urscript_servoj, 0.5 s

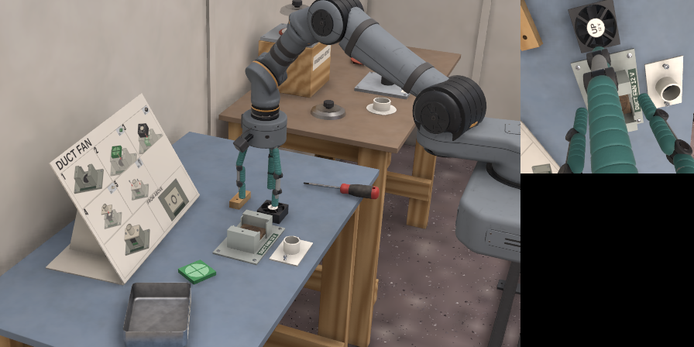R joints -7 24 59 81 -12 45 31, 639 -110 917, 1 -1 -100, -86 -50 -1, 80. Torso joints 875. Base. Camera 2 1384 1792, 35 -82 -45, -91 -40 2
servoj([-0.1297, 0.4264, 1.0317, 1.4223, -0.2072, 0.7840, 0.5451])
rq_move(96)
set_torso([0.875])
set_base([0.000, 0.000, 0.0000])

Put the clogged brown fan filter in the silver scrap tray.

servoj([-0.1989, 0.4162, 1.0955, 1.4293, -0.1911, 0.7107, 0.6485])
set_base([0.000, 0.000, -0.0001])
